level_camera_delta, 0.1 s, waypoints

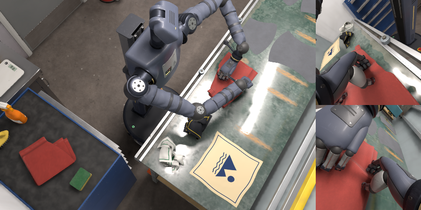R 488 1564 765, 0 100 0, 69 0 73, 39, tips 15 19 124, 21 72 125, 4 73 125, -12 74 121, -27 74 109. L 389 1564 858, 0 100 0, 69 0 73, 38, tips 15 -20 124, 21 -72 125, 4 -73 125, -12 -72 122, -28 -75 109. Base. Camera 1581, -1 92 38, 100 2 0

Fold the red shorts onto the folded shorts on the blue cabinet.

R501505499500500501469t503531491i500486496m500493498r500494501l500496500 L500505502500500499478t502478495i500511498m500505499r500506500l500506500 B501500500
